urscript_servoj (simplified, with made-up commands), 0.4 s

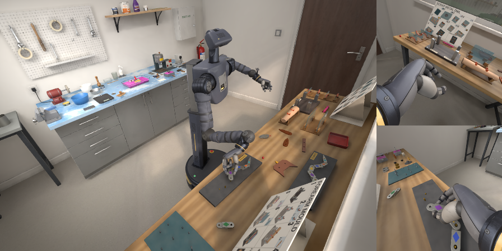R joints 9 11 15 105 -52 -112 131, 388 -535 48, 30 -63 -71, -90 -43 0, 10, tips 16 29 124, 16 62 125, 6 45 62, -10 43 56, -22 42 51. L joints 99 124 -125 115 138 -19 -8, 359 459 101, 39 -69 -61, -86 -50 1, 15, tips 15 -26 124, 15 -68 126, 7 -43 74, -10 -40 66, -21 -39 60. Torso joints 730. Base. Camera 601 -1178 824, -47 68 -56, 85 52 -9
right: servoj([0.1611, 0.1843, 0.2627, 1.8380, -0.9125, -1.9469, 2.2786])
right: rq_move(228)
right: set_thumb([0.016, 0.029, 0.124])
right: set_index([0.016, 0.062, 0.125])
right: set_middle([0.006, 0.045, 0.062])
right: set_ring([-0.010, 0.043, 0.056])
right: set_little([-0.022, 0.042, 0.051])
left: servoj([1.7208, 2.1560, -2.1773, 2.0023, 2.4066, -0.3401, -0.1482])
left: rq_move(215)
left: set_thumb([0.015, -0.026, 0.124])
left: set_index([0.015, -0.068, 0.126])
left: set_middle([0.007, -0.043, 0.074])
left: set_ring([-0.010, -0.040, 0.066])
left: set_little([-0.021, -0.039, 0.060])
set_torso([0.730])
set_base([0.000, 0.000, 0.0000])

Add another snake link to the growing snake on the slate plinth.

right: servoj([0.1524, 0.1746, 0.2658, 1.8216, -0.9121, -1.9305, 2.3005])
right: rq_move(255)
right: set_thumb([0.017, 0.044, 0.120])
right: set_index([0.018, 0.047, 0.120])
right: set_middle([0.006, 0.046, 0.062])
right: set_little([-0.022, 0.042, 0.052])
left: servoj([1.7216, 2.1560, -2.1779, 2.0015, 2.4069, -0.3408, -0.1488])
left: set_middle([0.007, -0.043, 0.073])
left: set_little([-0.022, -0.039, 0.059])
